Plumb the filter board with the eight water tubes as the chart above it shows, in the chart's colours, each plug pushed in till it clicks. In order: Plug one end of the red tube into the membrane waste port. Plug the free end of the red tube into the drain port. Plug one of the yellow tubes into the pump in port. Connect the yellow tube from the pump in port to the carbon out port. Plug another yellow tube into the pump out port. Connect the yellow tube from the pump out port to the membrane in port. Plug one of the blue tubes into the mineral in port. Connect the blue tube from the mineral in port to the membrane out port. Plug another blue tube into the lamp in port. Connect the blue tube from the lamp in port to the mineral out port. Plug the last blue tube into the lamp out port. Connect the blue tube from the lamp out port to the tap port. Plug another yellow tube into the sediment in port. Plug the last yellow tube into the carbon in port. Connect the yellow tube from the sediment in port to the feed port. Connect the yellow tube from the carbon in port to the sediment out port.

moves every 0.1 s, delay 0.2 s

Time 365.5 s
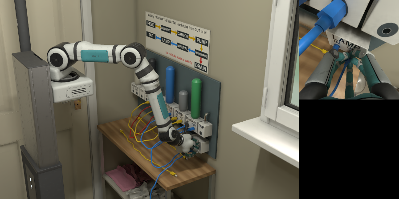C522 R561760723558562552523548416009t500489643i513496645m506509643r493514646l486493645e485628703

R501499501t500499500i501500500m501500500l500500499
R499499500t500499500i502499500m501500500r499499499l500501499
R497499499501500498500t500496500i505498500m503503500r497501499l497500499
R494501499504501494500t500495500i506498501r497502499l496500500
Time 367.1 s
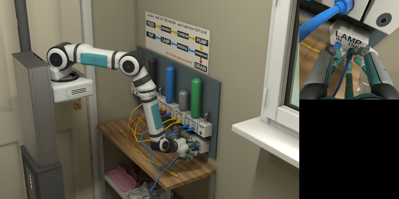C522 R559761722569545556530552420029t500477646i522493647m513518646r487519646l477493648e484636698

Rt500505500i496502500m498497500r502496500l507501499
Ri495502500l507501499
Rt500505500i495502500m498496500r503496500l506501499
Rt500505500i495501500m498496500r503496500l505502500
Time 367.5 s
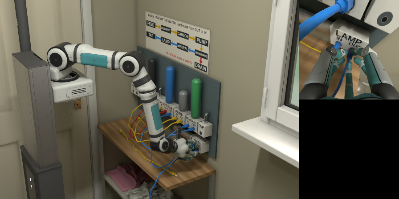C522 R558761722569545556530552420024t500480647i519494647m512517646r488516646l481494647e484636698

Rt500505500i495501500m497496500r503496500l505502500
R499499501t500505500i500500499m497496500r503496500l505502500
R500499502t500500499i500500499m497496500r503496500l500500499
R503499503t500506497i490503495m495494496r505493496l509503495
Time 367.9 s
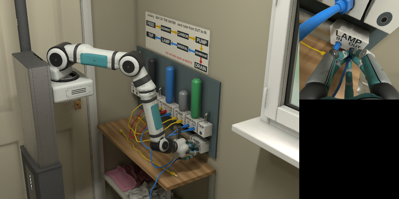C522 R558761722569545556530552420015t500485647i516495648m510513647r491512647l486496647e484636698

R505498504t500518489i473508483m485480483r515480483l525508482
R507498506t500529479i462512468m478470467r523469466l538512466
R510498507t500530476i460513462m477468463r525466460l541513460
R512499508m478469464
